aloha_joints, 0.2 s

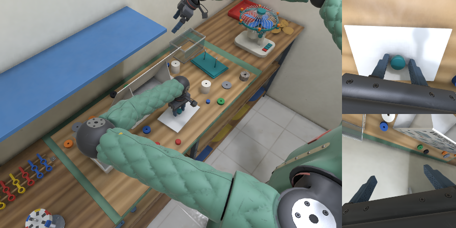R joints 98 44 -99 89 -84 51 -1, 966 -193 346, 41 41 -82, -70 71 0, 110. L joints 86 26 -112 102 80 -67 79, 704 6 38, 0 0 -100, 0 100 0, 46. Torso joints 774. Base. Camera 206 489 1021, 43 -37 -82, -65 -76 0
[1.495, 0.457, -1.958, 1.787, 1.391, -1.177, 1.381, 0.41, 1.707, 0.771, -1.732, 1.545, -1.464, 0.885, -0.023, 1.00, 0.774, 0.000, 0.000, 0.000]

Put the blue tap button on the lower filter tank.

[1.498, 0.458, -1.955, 1.789, 1.395, -1.181, 1.381, 0.41, 1.710, 0.774, -1.732, 1.551, -1.464, 0.890, -0.019, 0.64, 0.774, 0.000, 0.000, 0.000]
